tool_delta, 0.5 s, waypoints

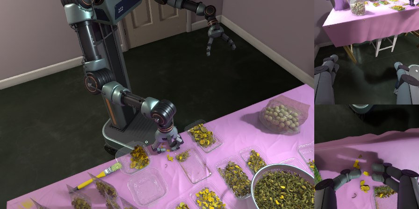R -41 874 593, 0 100 0, 95 0 32, 20, tips 0 -19 129, 12 18 130, -12 18 130. L 288 820 1219, 18 60 -78, -98 13 -13, 126, tips 0 75 145, 12 -74 147, -12 -74 147. Camera 1613, -7 71 70, 100 10 0

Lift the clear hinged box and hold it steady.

R500500501500500500490t500505500i500495500m500495500 L500500500500500500500
